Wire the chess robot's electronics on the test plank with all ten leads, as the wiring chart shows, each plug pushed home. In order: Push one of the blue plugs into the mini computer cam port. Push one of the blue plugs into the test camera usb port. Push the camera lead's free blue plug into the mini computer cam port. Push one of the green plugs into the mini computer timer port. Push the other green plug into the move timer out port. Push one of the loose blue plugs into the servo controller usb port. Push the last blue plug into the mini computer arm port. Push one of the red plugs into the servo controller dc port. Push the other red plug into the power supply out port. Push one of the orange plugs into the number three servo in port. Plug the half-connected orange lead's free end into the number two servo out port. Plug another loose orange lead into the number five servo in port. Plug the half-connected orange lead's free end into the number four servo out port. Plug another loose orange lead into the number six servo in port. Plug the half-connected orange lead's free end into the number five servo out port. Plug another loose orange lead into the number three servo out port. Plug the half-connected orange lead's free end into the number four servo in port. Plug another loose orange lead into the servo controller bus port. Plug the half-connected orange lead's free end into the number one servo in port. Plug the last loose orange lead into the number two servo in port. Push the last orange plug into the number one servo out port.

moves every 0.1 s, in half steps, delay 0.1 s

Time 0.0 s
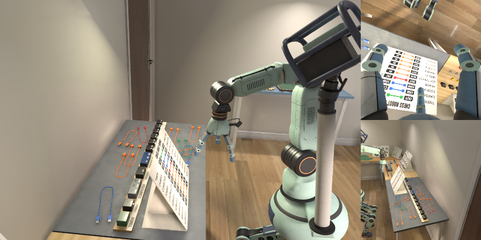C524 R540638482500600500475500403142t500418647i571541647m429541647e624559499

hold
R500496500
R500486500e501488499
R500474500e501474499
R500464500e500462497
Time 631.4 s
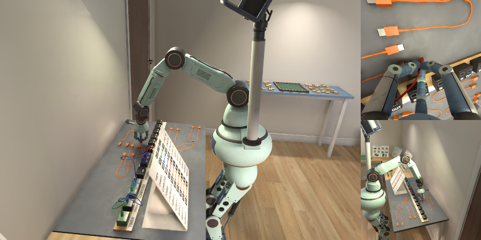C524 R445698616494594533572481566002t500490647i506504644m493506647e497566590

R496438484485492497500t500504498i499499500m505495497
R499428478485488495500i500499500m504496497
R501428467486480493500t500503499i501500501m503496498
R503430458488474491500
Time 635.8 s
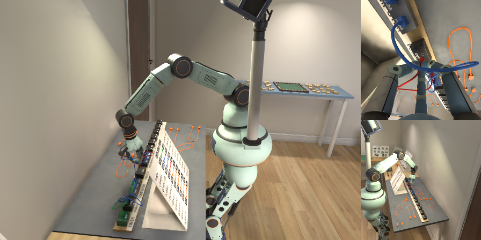C524 R454685531522597509448503585004t500489647i508504646m493506647e501569551

R502508500
R500508500
R500508500
R500508500
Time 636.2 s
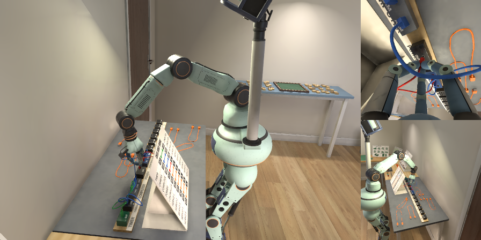C524 R454687530522597509448503585004t500489647i508504646m493506647e500570551

hold
hold
hold
hold
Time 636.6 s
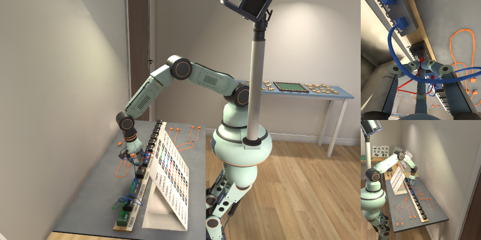C524 R454688530521597509448503585004t500489647i508504646m493506647e500570551

R500502500497500505500
R502504501496500511500
R502504501495500513500
R502504500494500512500
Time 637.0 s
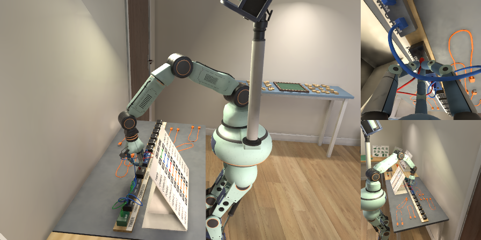C524 R454688531515599507448502585004t500489647i508504646m493506647e501567552

R502506501494500512500
R502506501494500512500
R502506500496500509500
R500506500
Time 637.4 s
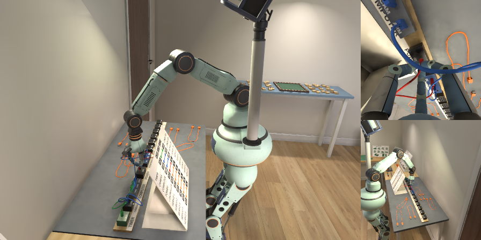C524 R454688531507600503448501585003t500489647i508504646m493506647e503563553

hold
hold
hold
R500506500
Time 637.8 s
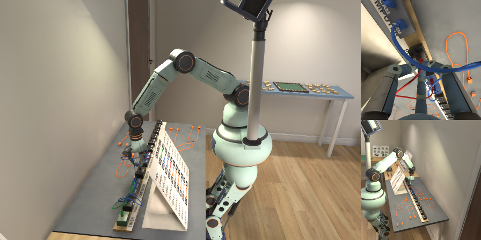C524 R454689531507600503448501585003t500489647i508504646m493506647e503563553

R500508500499500502500
R500510500497500505500
R500512500497500505500
R502514500499500504500
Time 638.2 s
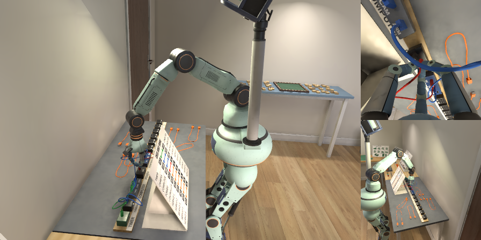C524 R454689531504600502447501585003t500489647i509504646m494506647e504562553

R502514500499500504500
hold
hold
hold
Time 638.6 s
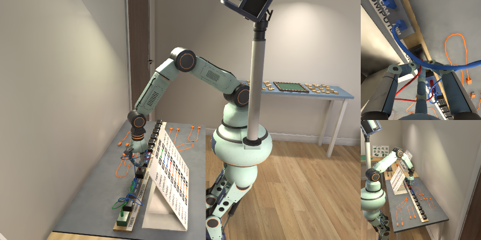C524 R454689531502600501447500585003t500489647i509504646m494506646e504562553

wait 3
R500512502
R501512504
R501512504
hold
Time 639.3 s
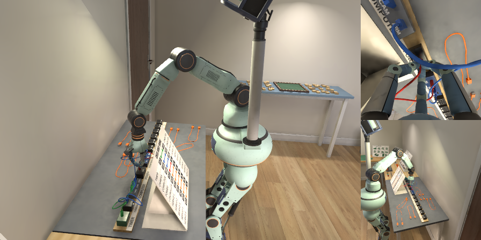C524 R454689531502600501447500585003t500489647i509504646m494506646e504561554

hold
hold
hold
hold
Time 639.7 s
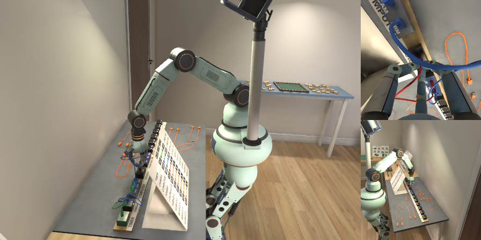C524 R454690531502600501447500585003t500490647i509504646m494506647e504562554

R500506500
R500504500t500499500i503502501m498499500
R500502500t500492500i507505501m491503500
R500500500t500488500i510507501m487505500
R500496500t500489500m488505500
R500490500
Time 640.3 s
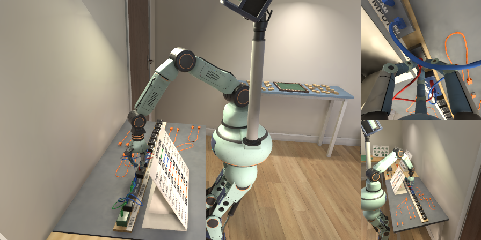C524 R454690531502600501447500585024t500479647i517510647m483510647e504561554

R500482500t500498500i503501500m497502500
R500474500
R500460500
R500448500
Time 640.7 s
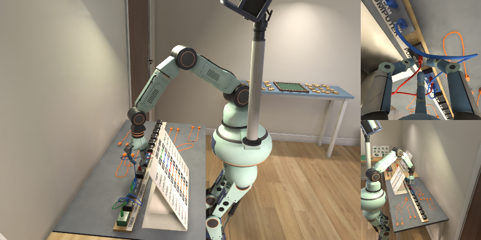C524 R454684531502600501447500585030t500477647i520511647m480511647e506558555

R500434500
R500424500
R500416502
R499414506
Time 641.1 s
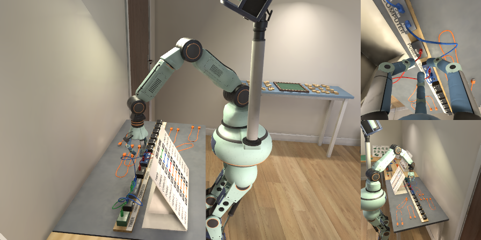C524 R454667532502600501447500585030t500477647i520511647m480512647e513548557

R500420510
R501434512
R500460508
hold
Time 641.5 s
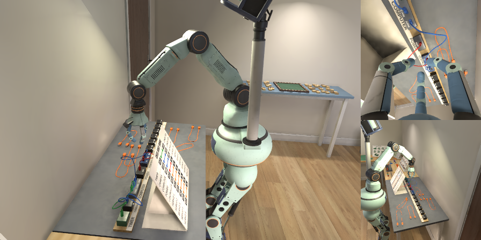C524 R455653534502600501447500585030t500477647i520511647m480512647e519541561

hold
hold
R506472509498498500500t500501500
R516450523496494501500
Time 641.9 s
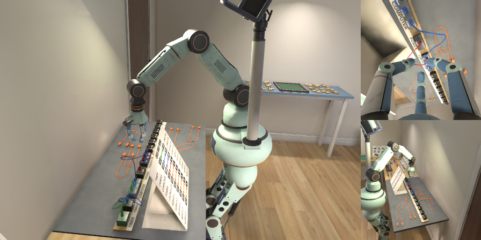C524 R455651534502600501447501585030t500477647i520511647m480512647e520540562

R531466556493488504500
R540500583487484507500
R510536586484478510500
R470564575482474512500
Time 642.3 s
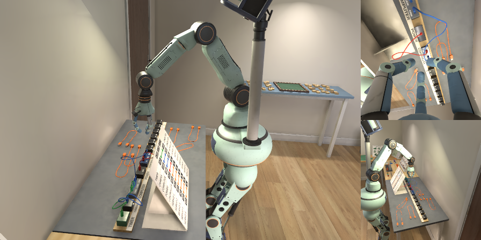C524 R460650549497600492437505577029t500478647i520511647m480512647e526533571

R442580561481472515500
R435584554481472517500
R449580553482472519500
R471570552482474521500i499500500
